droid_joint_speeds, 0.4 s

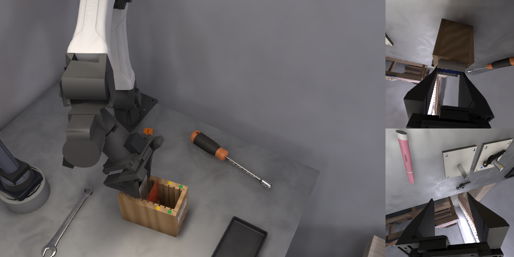R joints -17 -16 122 49 68 -17, 327 -325 121, 50 25 -83, -15 97 20, 75. L joints 61 -9 119 56 125 66, 248 95 105, 60 10 -79, -16 99 0, 49. Camera 544 -236 766, -31 58 -75, 87 49 1

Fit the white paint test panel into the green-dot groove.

[0.00, 0.00, 0.00, 0.00, 0.00, 0.00, 0.00, 0.01, 0.00, -0.52, 0.52, 0.00, 0.01, 0.48]
